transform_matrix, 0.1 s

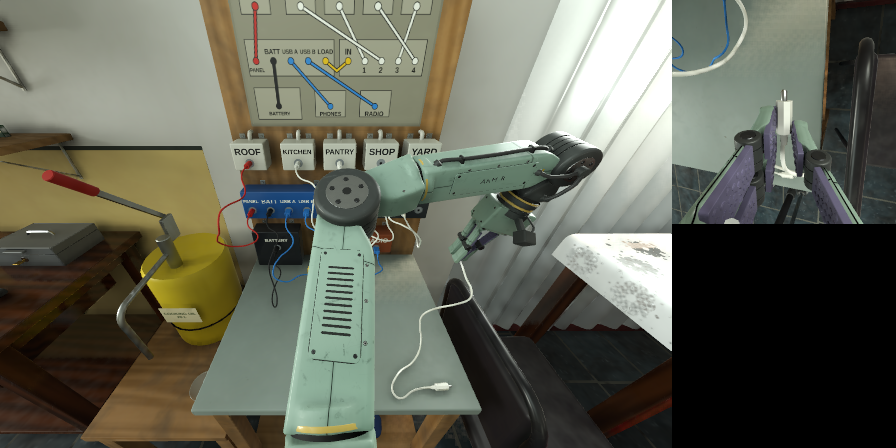R 652 -296 238, 16 30 -94, 0 -95 -30, 13. Base. Head 0 33. Camera 245 0 578, 84 0 -54, 0 -100 0
matrix: 0.987 0.002 0.159 0.652 -0.046 -0.954 0.296 -0.296 0.153 -0.300 -0.942 0.238; gripper: 0.013
base: 0.000 0.000 0.000
head: 0.000 0.570

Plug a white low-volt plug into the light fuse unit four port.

matrix: 0.985 0.007 0.172 0.704 -0.044 -0.956 0.291 -0.313 0.166 -0.294 -0.941 0.251; gripper: 0.000
head: 0.001 0.570
